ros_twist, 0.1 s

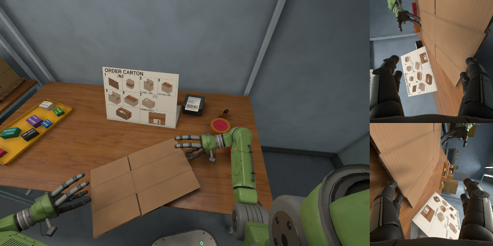R 472 -73 98, 13 93 -33, -4 34 94, 126, tips 18 -77 145, 18 74 147, -18 74 147, -18 -73 146. L 367 329 99, 52 -79 -32, -6 34 -94, 126, tips 18 78 145, 18 -74 147, -18 -74 147, -18 74 146. Base. Camera 108 -13 727, 63 -12 -77, -18 -98 0

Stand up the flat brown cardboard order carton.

right_twist: {linear: {x: 0.000, y: 0.000, z: 0.000}, angular: {x: 0.00, y: 0.00, z: 0.00}}
right_gripper: {position: 0.120}
right_thumb: {thumb_x: 0.003, thumb_y: 0.021, thumb_z: -0.004}
right_index: {index_x: 0.000, index_y: 0.000, index_z: 0.000}
right_middle: {middle_x: 0.000, middle_y: 0.000, middle_z: 0.000}
right_ring: {ring_x: 0.000, ring_y: 0.000, ring_z: 0.000}
left_twist: {linear: {x: 0.000, y: 0.000, z: 0.000}, angular: {x: 0.00, y: 0.00, z: 0.00}}
left_gripper: {position: 0.119}
left_thumb: {thumb_x: 0.000, thumb_y: 0.000, thumb_z: 0.000}
left_index: {index_x: 0.000, index_y: 0.000, index_z: 0.000}
left_middle: {middle_x: 0.000, middle_y: 0.000, middle_z: 0.000}
left_ring: {ring_x: 0.000, ring_y: 0.000, ring_z: 0.000}
cmd_vel: {linear: {x: 0.000, y: 0.000}, angular: {z: 0.00}}
